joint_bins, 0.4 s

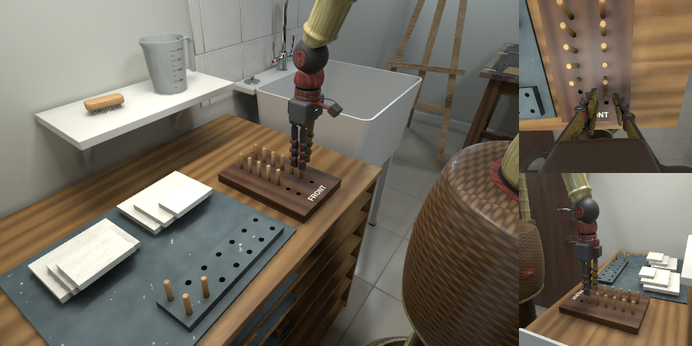R joints -2 21 40 96 0 23 -8, 534 19 836, 0 0 -100, 18 -98 0, 30. Torso joints 265. Base. Camera 42 613 1310, 62 -55 -56, -67 -75 -1

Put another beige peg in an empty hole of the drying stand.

100 115 127 139 128 132 156 58 128 128 128 128
